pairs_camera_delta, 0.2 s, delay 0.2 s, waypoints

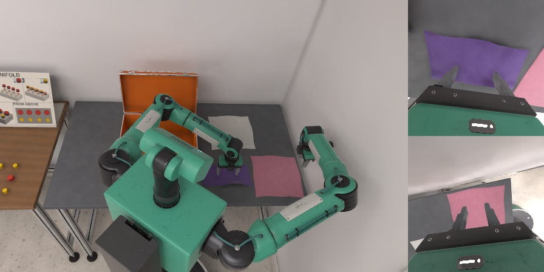R 487 122 1475, 6 63 78, 2 78 -63, 41. L 120 187 1537, -8 64 76, 100 1 9, 84. Base. Camera 1329, 8 -64 -77

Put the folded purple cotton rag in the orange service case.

R: position x=+0 y=+0 z=+0 | L: position x=+0 y=+2 z=+2 rotation rx=-0.4 ry=+0.2 rz=-0.1 | base forward=+0 left=+0 turn_left=-0.1
